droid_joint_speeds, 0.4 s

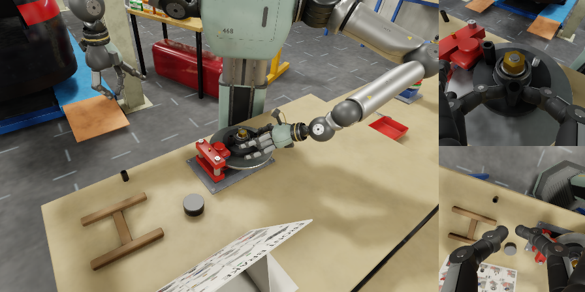R joints 148 63 -136 124 -84 24 -13, 413 -359 313, -1 0 -100, -91 41 0, 8, tips 0 -14 145, 23 102 129, 0 12 147, -23 102 130. L joints 59 63 -93 119 -36 26 123, 323 69 120, -27 -84 -48, -95 31 -1, 16, tips 0 20 129, 23 -83 142, 0 -14 131, -23 -84 142. Torso joints 799. Base. Camera 1030 42 707, -74 -10 -67, -14 99 1

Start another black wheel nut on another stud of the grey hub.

[0.00, 0.00, 0.00, 0.00, 0.00, 0.00, 0.00, 0.93, 0.000, 0.000, 0.000, 0.000, 0.000, 0.000, 0.000, 0.000, 0.000, 0.000, 0.000, 0.000, 0.04, 0.00, -0.06, -0.01, 0.03, 0.01, 0.00, 0.99, 0.000, -0.002, -0.003, 0.000, 0.004, 0.002, 0.000, 0.004, -0.002, 0.000, 0.005, 0.004, -0.002, 0.000, 0.000, 0.000]
